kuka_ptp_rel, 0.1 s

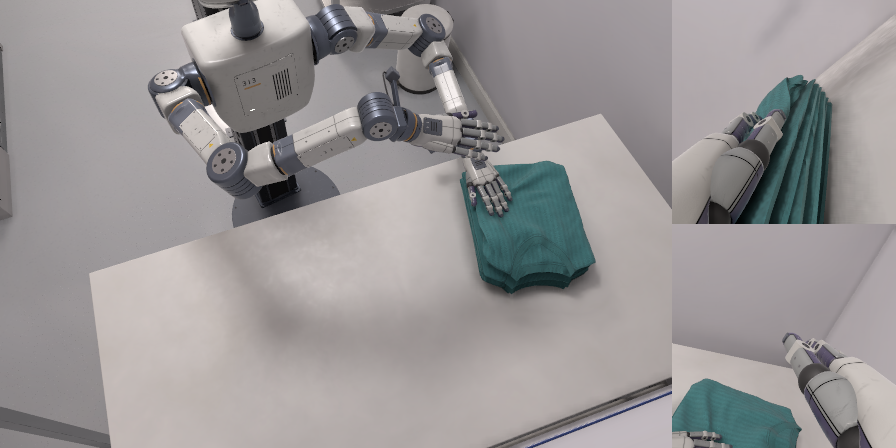R joints 100 -5 -69 67 86 -56 23, 543 262 384, -2 39 -92, 55 77 31, 30, tips 55 104 74, 27 144 97, 5 154 102, -18 145 97, -40 123 85. L joints -9 62 -5 103 39 -17 20, 557 419 10, 50 -6 -86, -85 14 -50, 29, tips 55 -104 75, 27 -143 95, 5 -152 104, -17 -143 100, -40 -123 85. Torso joints 639. Base. Camera 1057 -245 1333, -43 18 -89, 46 89 -4

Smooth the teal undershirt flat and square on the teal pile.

R: PTP_REL {A1 0.04, A2 0.13, A3 0.00, A4 0.30, A5 -0.07, A6 -0.01, A7 0.21}
R: GRIP(29.0)
L: PTP_REL {A1 -0.69, A2 0.66, A3 1.15, A4 1.02, A5 0.20, A6 -0.69, A7 0.53}
L: GRIP(25.0)
L: SET_index({index_x 0.0, index_y 0.9, index_z 0.7})
L: SET_ring({ring_x 0.1, ring_y 1.5, ring_z 1.5})
